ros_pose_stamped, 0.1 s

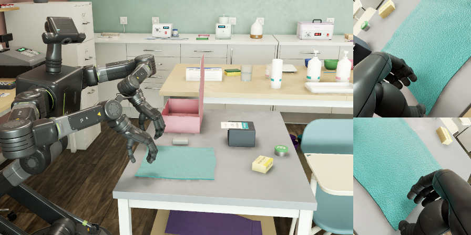R 465 -248 62, 0 0 -100, 92 39 0, 39, tips 15 20 124, 21 74 125, 4 74 125, -12 75 122, -28 77 109. L 451 -17 62, 0 0 -100, -95 30 0, 40, tips 15 -19 125, 21 -74 125, 4 -74 125, -12 -75 122, -28 -77 109. Base. Camera 765 -1482 651, -13 94 -32, 99 14 -1
right_pose: {position: {x: 0.4648, y: -0.2483, z: 0.0619}, orientation: {x: -0.554, y: -0.833, z: 0.001, w: 0.000}}
right_gripper: {position: 0.0389}
right_thumb: {thumb_x: 0.0153, thumb_y: 0.0200, thumb_z: 0.1241}
right_index: {index_x: 0.0210, index_y: 0.0741, index_z: 0.1252}
right_middle: {middle_x: 0.0041, middle_y: 0.0739, middle_z: 0.1251}
right_ring: {ring_x: -0.0124, ring_y: 0.0753, ring_z: 0.1217}
right_little: {little_x: -0.0275, little_y: 0.0769, little_z: 0.1094}
left_pose: {position: {x: 0.4506, y: -0.0170, z: 0.0621}, orientation: {x: 0.592, y: -0.806, z: -0.001, w: 0.000}}
left_gripper: {position: 0.0402}
left_thumb: {thumb_x: 0.0147, thumb_y: -0.0191, thumb_z: 0.1245}
left_index: {index_x: 0.0209, index_y: -0.0742, index_z: 0.1251}
left_middle: {middle_x: 0.0041, middle_y: -0.0743, middle_z: 0.1253}
left_ring: {ring_x: -0.0124, ring_y: -0.0752, ring_z: 0.1217}
left_little: {little_x: -0.0276, little_y: -0.0774, little_z: 0.1093}
base: {forward: 0.0000, left: 0.0000, turn_left: 0.000}

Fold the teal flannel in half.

right_pose: {position: {x: 0.4640, y: -0.2478, z: 0.0486}, orientation: {x: -0.554, y: -0.833, z: 0.001, w: 0.000}}
right_gripper: {position: 0.0394}
right_thumb: {thumb_x: 0.0154, thumb_y: 0.0197, thumb_z: 0.1241}
right_index: {index_x: 0.0210, index_y: 0.0743, index_z: 0.1252}
right_middle: {middle_x: 0.0041, middle_y: 0.0741, middle_z: 0.1252}
right_ring: {ring_x: -0.0124, ring_y: 0.0759, ring_z: 0.1217}
right_little: {little_x: -0.0275, little_y: 0.0767, little_z: 0.1094}
left_pose: {position: {x: 0.4515, y: -0.0179, z: 0.0501}, orientation: {x: 0.592, y: -0.806, z: -0.001, w: 0.000}}
left_gripper: {position: 0.0405}
left_thumb: {thumb_x: 0.0145, thumb_y: -0.0188, thumb_z: 0.1239}
left_index: {index_x: 0.0209, index_y: -0.0744, index_z: 0.1252}
left_middle: {middle_x: 0.0041, middle_y: -0.0743, middle_z: 0.1251}
left_little: {little_x: -0.0275, little_y: -0.0772, little_z: 0.1093}
base: {forward: 0.0002, left: 0.0002, turn_left: 0.000}
